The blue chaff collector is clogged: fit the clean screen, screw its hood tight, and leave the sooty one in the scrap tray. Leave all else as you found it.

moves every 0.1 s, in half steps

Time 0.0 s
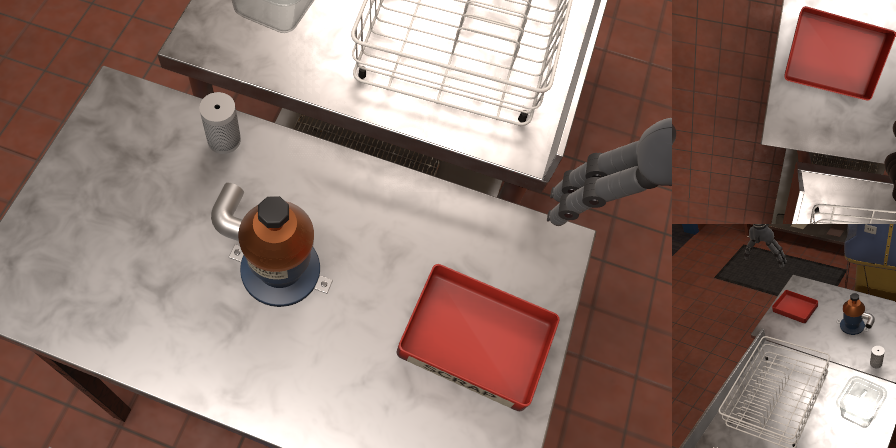C564 R590680342500600500403500525152t500408677i515590678m485590678e594584230

R497496498
B500500504
B500500514
B500500527
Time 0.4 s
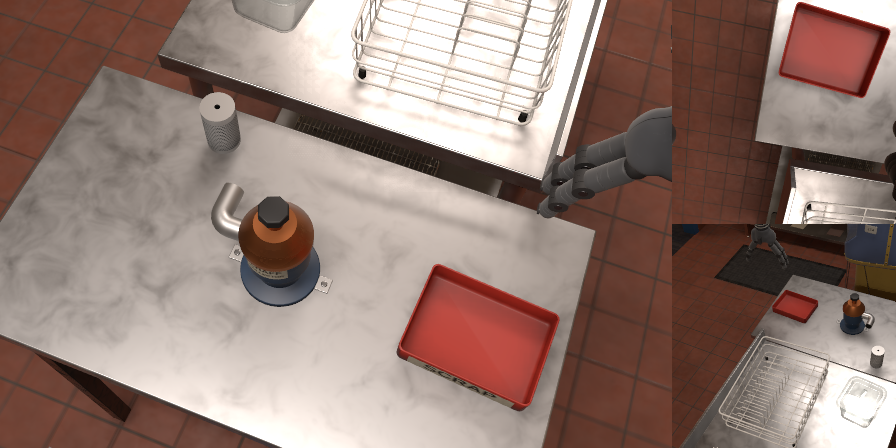C564 R585679346500600501402500522152t500408677i515590678m485590678e594585233

B500500540
B500500551
B500500560
B500500567
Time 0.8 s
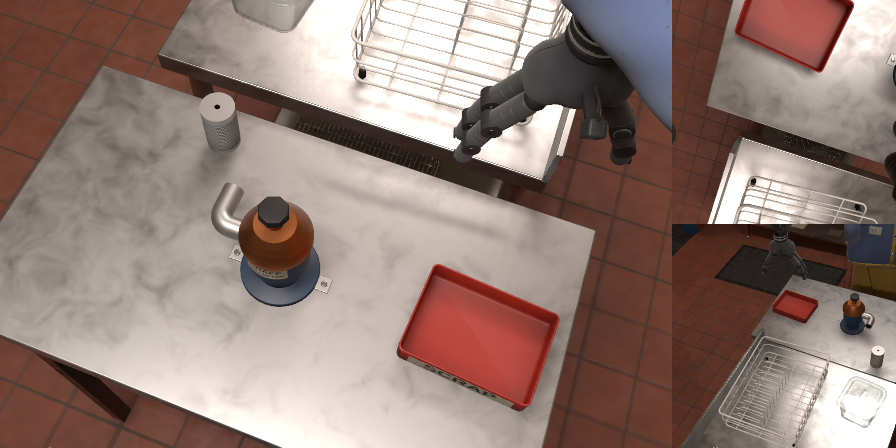C564 R560680368500600500400500505152t500408677i515590678m485590678e588584256

B500500571
B500500572
B500500570
B500500566
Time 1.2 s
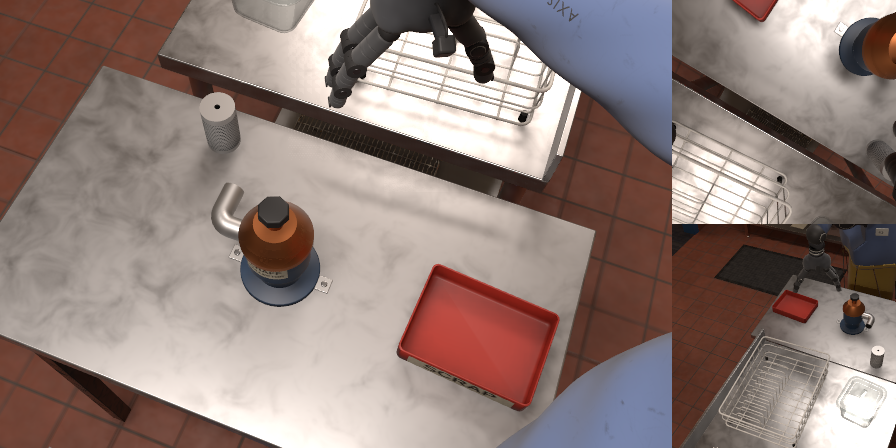C564 R527680388500600500401500486152t500408677i515590678m485590678e574584287

B500500559
B500500550
B500500539
B500500526
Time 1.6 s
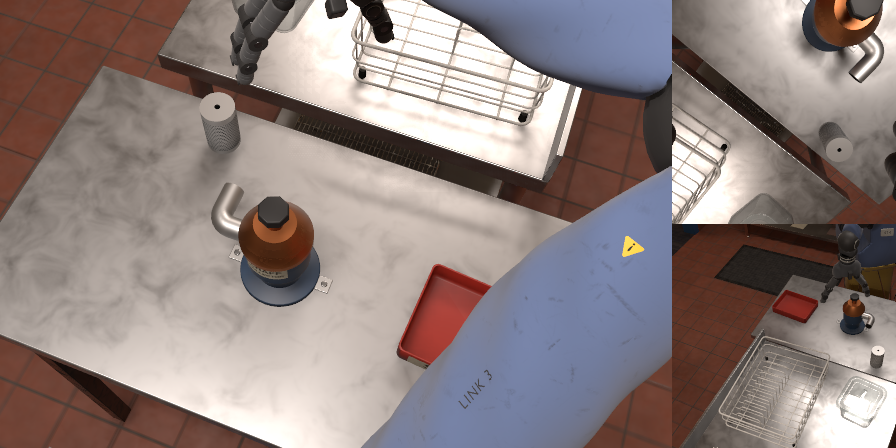C564 R498679400500600500404500471152t500408677i515590678m485590678e560584307

B500500512
hold
hold
hold
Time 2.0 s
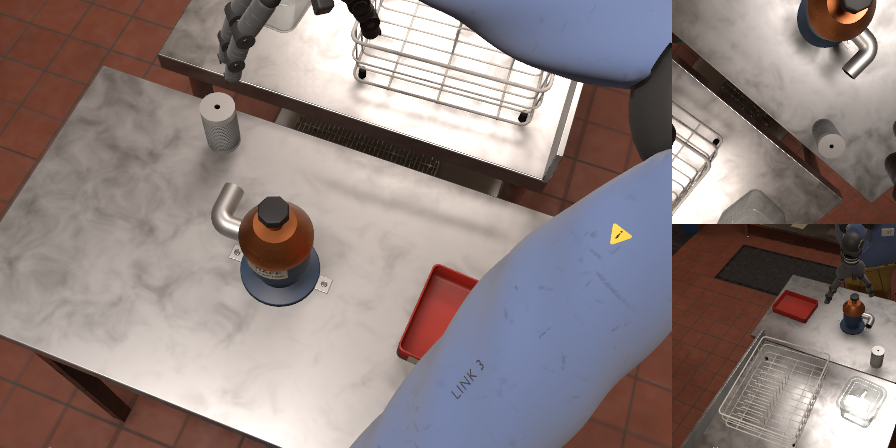C564 R494679401500600500405500468152t500408677i515590678m485590678e558584310

R497498498
hold
hold
R495502476500506500500t500502500i500498500m500498500
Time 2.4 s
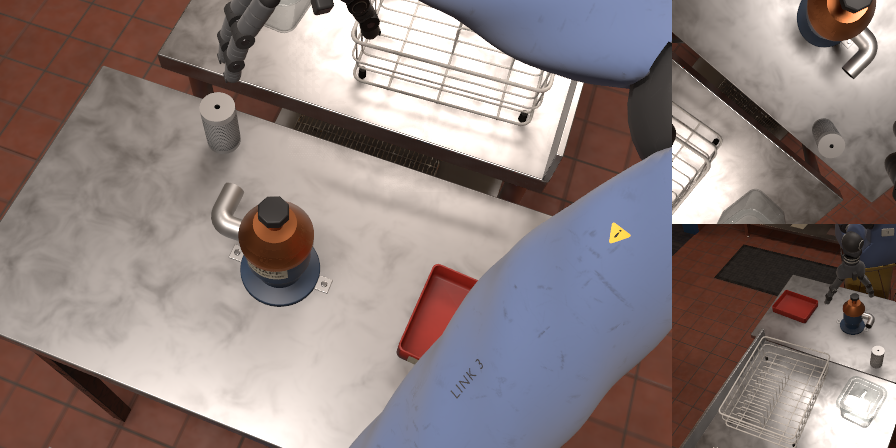C564 R494680400500600500405500469152t500408677i515590678m485590678e558584310

R492506457500510500500t500511500i500489500m500489500
R490508444500512500500t500512500i500488500m500488500
R488510440500514500500t500510499i500490499m500490499
R485512441500514500500t500508499i500490499m500490499e524508482
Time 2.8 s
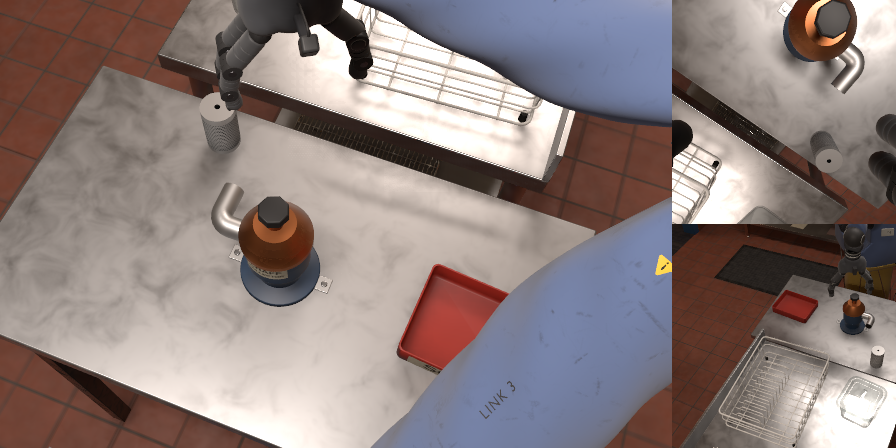C564 R492683389500600501402500479132t500422677i515576678m485576678e565586306

R487514442498514499500t500506500i500489500m500489500e512492470
R488516440498516499500t500506500i500488500m500488500e516496472
R488516440500516500500t500507500i500488500m500488500e528510483
R490520444499516502500t500507500i500488500m500488500e534518489
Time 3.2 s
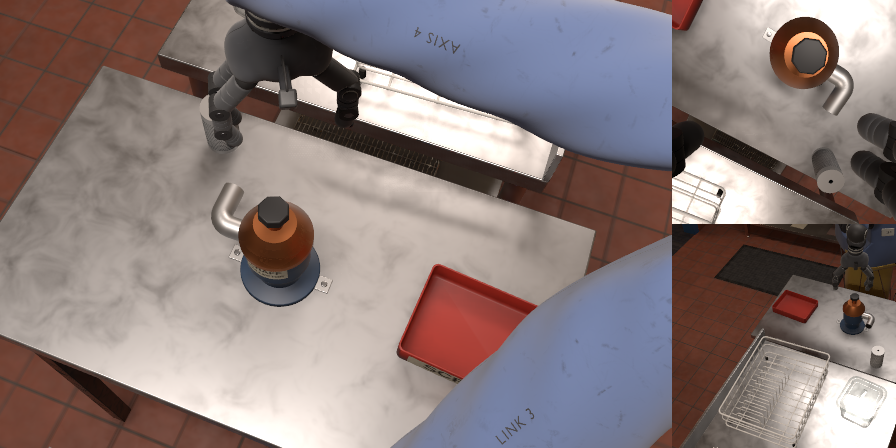C564 R490686377501600501401501490112t500429677i515563678m485563678e568586300

R489520446499516502500t500508500i500495500m500495500e532520493
R489522443499516502500t500508500i500495500m500495500
R489522443497516501500t500509500
R489524446498516499500t500500501i500497500m500497500
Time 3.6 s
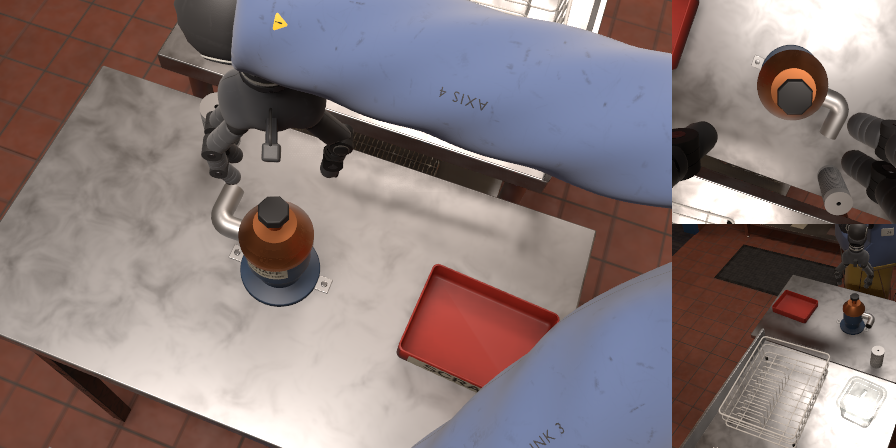C564 R488693364500600500400500504093t500440677i515555678m485555678e574589298

R489524450500518500500t500509500i500489500m500489500
R490522457499518502500t500503500i500499500m500499500
R494520467499514502500t500504499i500502500m500502500
R496510479
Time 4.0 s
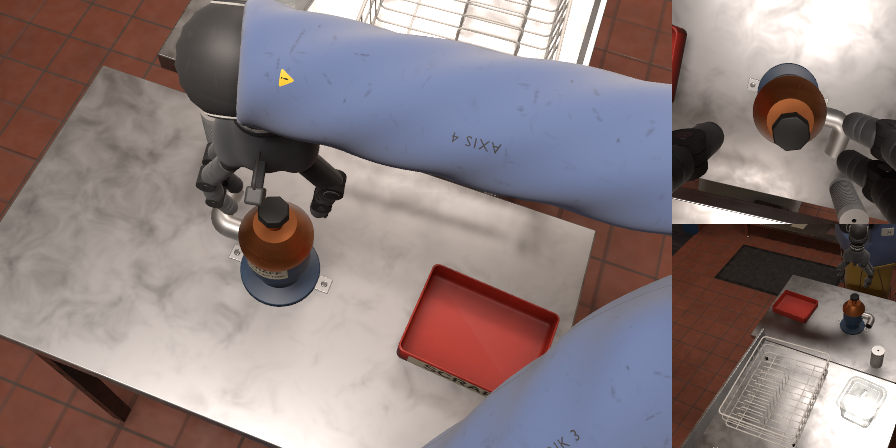C564 R486698356500600501401500516087t500444677i515553678m485553678e578592297

R498500492
hold
hold
hold
hold
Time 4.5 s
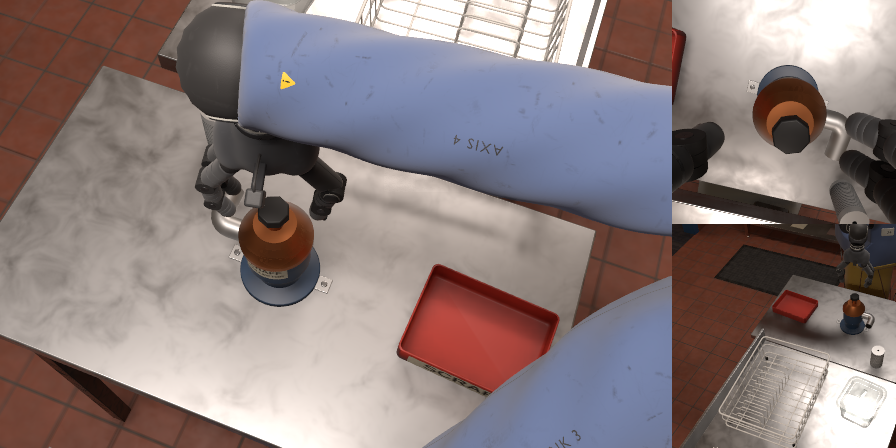C564 R486698356500600500401500516088t500444676i515554678m485554678e579593297

R496496495
hold
R496496495
hold
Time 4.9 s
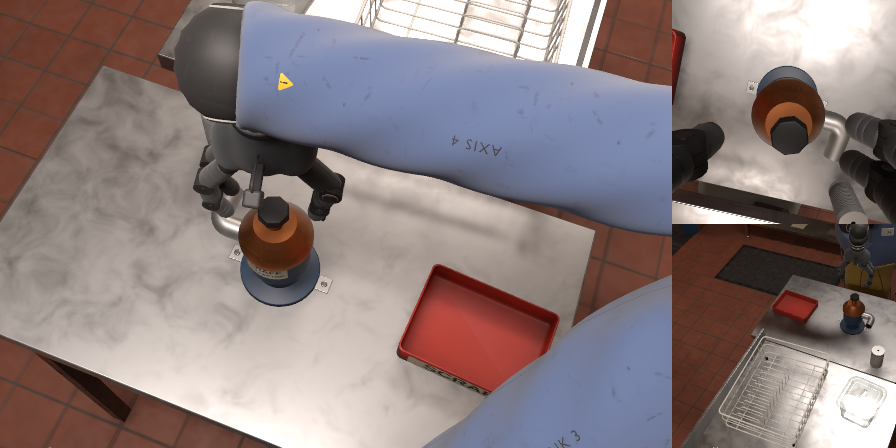C564 R486698355500600500401500516088t500444676i515554678m485554678e578592297

hold
R498506512500492500500t500503500i500497500m500497500
R496518528500482500500t500505500i500495500m500495500
R495534529500478500500t500505500i500495500m500495500
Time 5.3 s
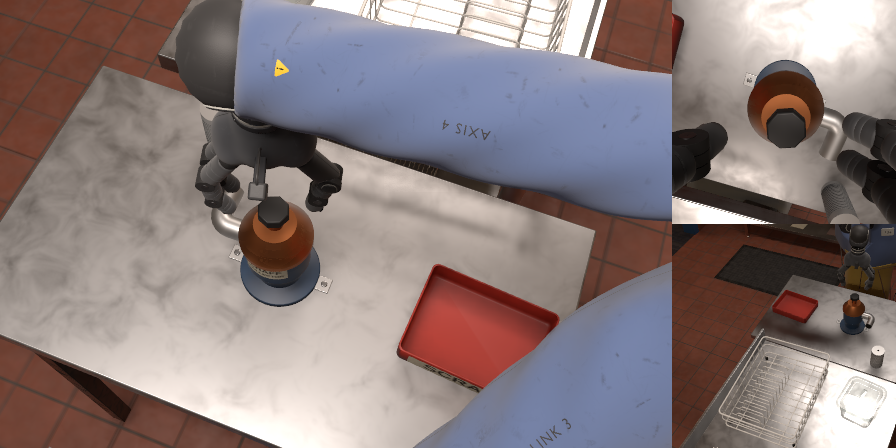C564 R485701360500600500400500507081t500448676i515551678m485551678e577592299

R495548520500480500500t500505500i500495500m500495500
R497552510502486501500t500505500i500495500m500495500
R499550502503492499500t500505500i500495500m500495500
R499540497t500505500i500495500m500495500e510526524
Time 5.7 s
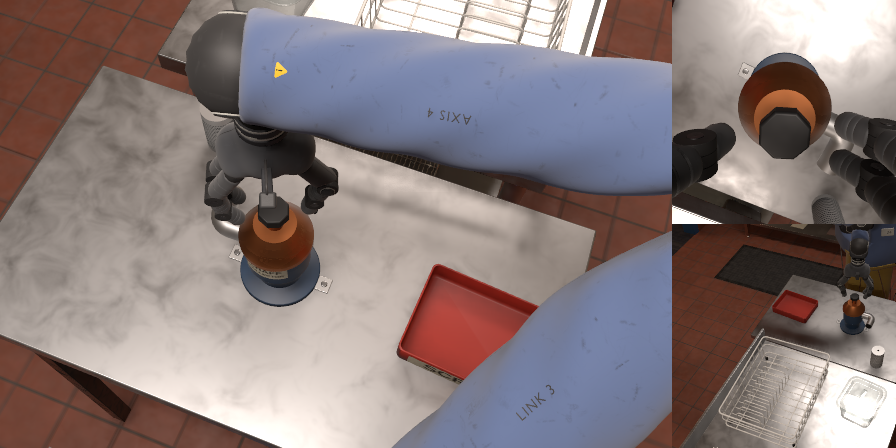C564 R485713362501600500400501497070t500453676i515545678m485545678e575595306

R498530496t500505500i500495500m500495500
R499514497t500505500i500495500m500495500
Rt500505500i500495500m500495500
Rt500505500i500495500m500495500
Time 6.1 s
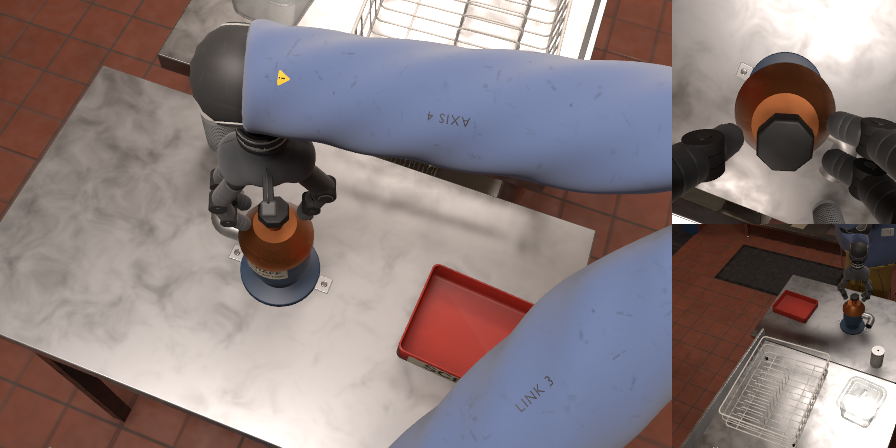C564 R485716362500600500400500497058t500459676i515540678m485540678e576598309

Rt500505500i500495500m500495500
Rt500505500i500495500m500495500
Rt500505500i500495500m500495500
Rt500505500i500495500m500495500
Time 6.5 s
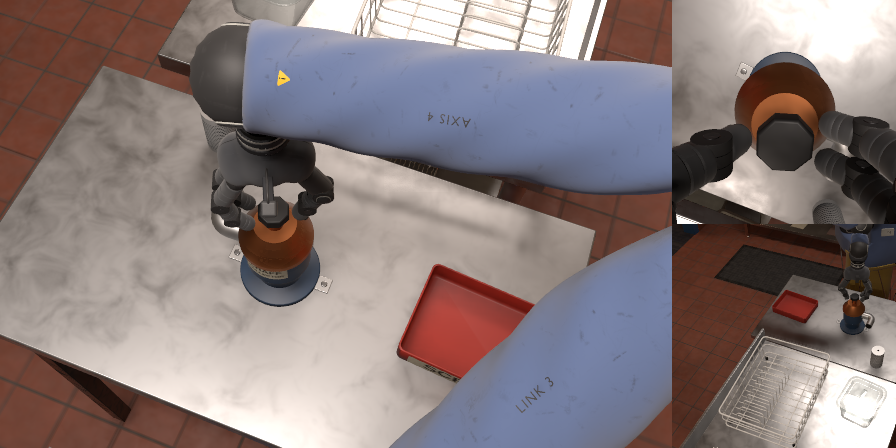C564 R485716362500600500400500497046t500466676i515534678m485534678e576598309

Rt500505500i500495500m500495500
R498498496t500505500i500495500m500495500
Rt500505500i500495500m500495500
Rt500499500i500495500m500495500
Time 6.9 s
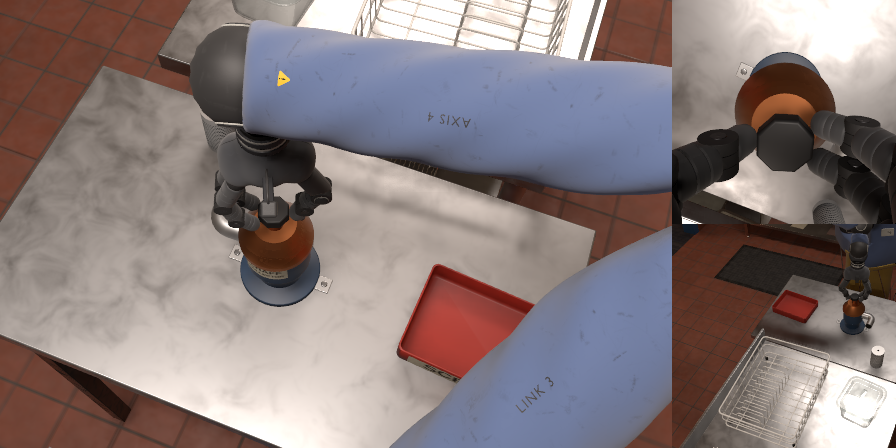C564 R485716362500600500400500497037t500469677i515528678m485528678e576598309

Rt500499500i500495500m500495500
Rt500507498i500496499m500496499
Rt500519494i500489496m500489496
R498498496500496500500t500529489i500482493m500481493
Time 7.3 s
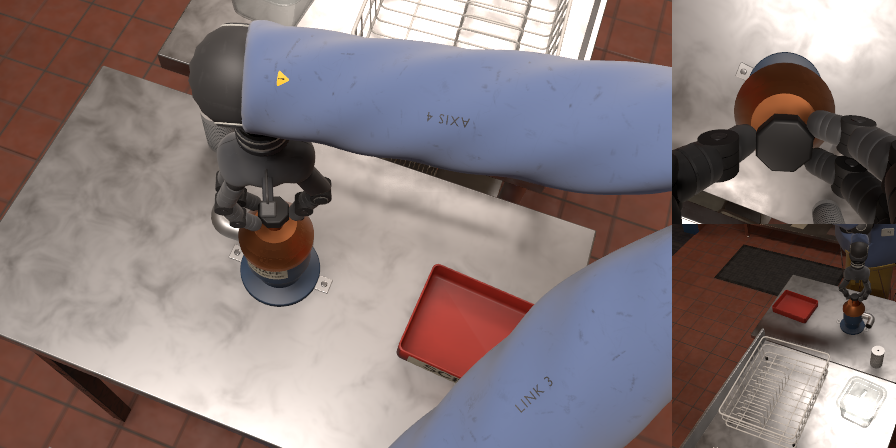C564 R485716362500600500400500497033t500470676i515526678m485526678e576598309

R498498496500486500500t500530487i500480492m500479492
R498496496500474500500t500530488i500480493
R496496495500458500500
R496496495500444500500
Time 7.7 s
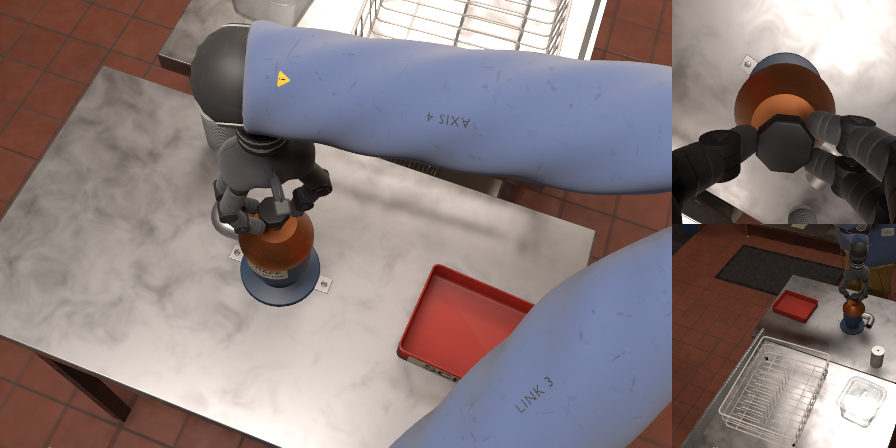C564 R485716362500600500404500473032t500471676i515525677m485526677e575597308

R496496495500426500500
R496496495500410500500
R496496495500404500500
R496496495500404500500e503502499
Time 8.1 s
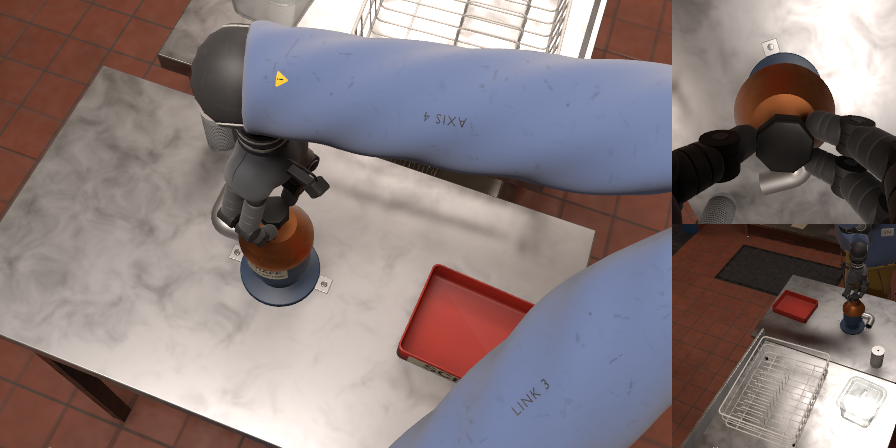C564 R485716362500600500441501419032t500471676i515525677m485526677e574595307

R496496495500404500500
R496496495499404502500
R497496494500404500500
R497496494500406500500
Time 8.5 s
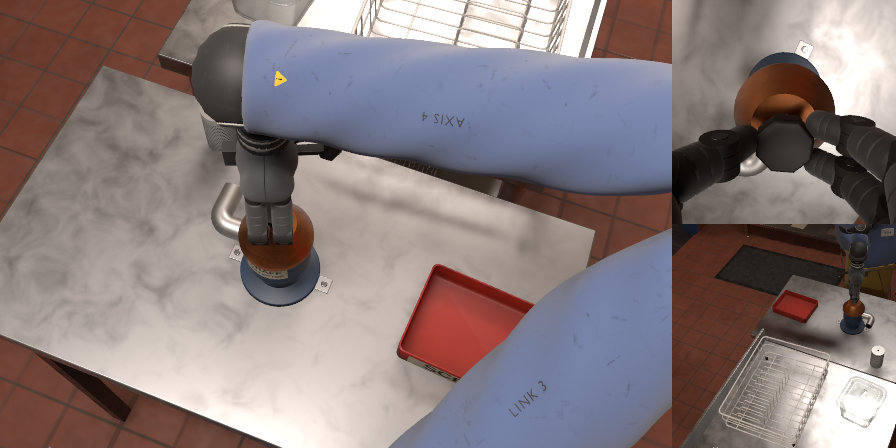C564 R485716363500600501510501401032t500471676i515525677m485526677e573594306

R497496494500406500500
R497496494500404500500e501500498
R497496494498404499500
R497496494498406499500
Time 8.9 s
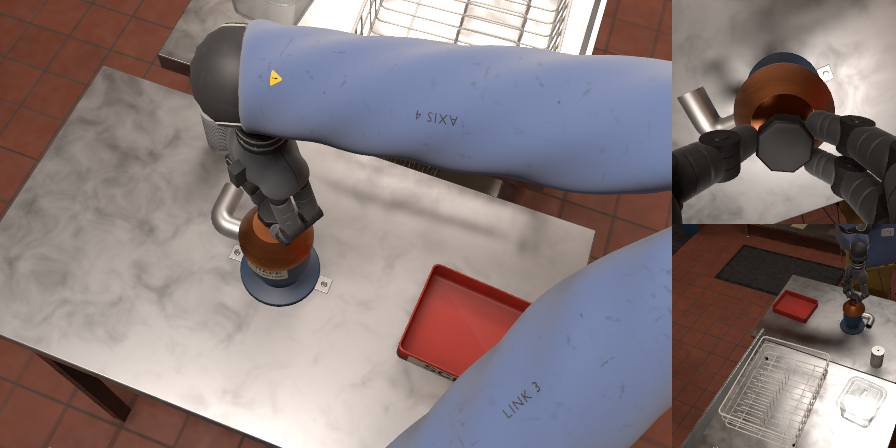C564 R485716363500600500574500433032t500471676i515525677m485526677e572592305

R498496492500406500500
R498496492499404502500
R499496493497404501500
R499496493500406500500e498498499
